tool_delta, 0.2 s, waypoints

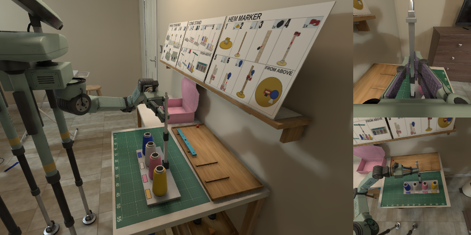R -36 286 616, 42 24 -88, -90 2 -43, 9. Base. Camera 549, 2 43 90, 100 -4 0

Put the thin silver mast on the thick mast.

R485500504500500500491 B500500500
